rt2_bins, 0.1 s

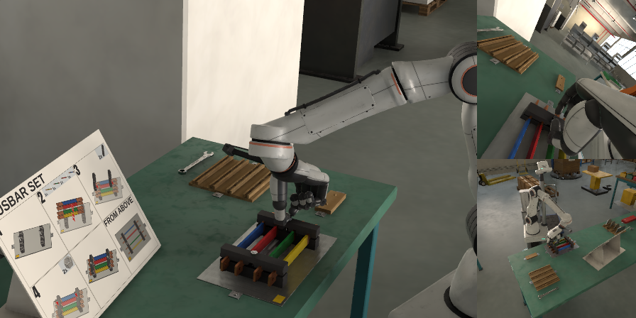R 475 181 918, 0 -6 -100, 22 -97 5, 3, tips 24 48 154, 25 85 157, 9 61 104, -14 57 93, -30 55 83. Base. Camera -545 1387 1772, 64 -65 -41, -70 -72 4

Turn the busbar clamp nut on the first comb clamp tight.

0 129 128 128 128 127 167 250 128 128 128 128 128 128 128 128 128 128 128 128 128 128 128 128 128 128
